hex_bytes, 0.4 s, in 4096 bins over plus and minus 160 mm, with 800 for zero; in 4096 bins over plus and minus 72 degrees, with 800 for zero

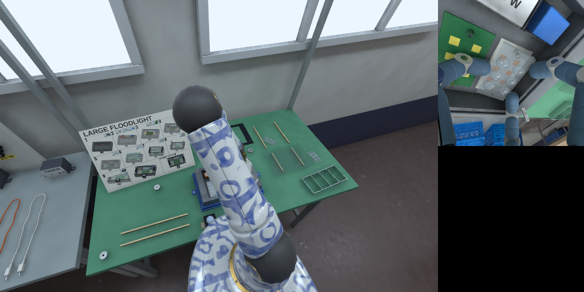R 123 758 440, 28 96 9, 91 -29 29, 48, tips 0 -34 135, 26 17 134, -26 17 135. Base. Camera 1605, 0 77 64, 100 0 0

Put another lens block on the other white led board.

802801801800800800A998007C081481483A81A7F5831816800800800
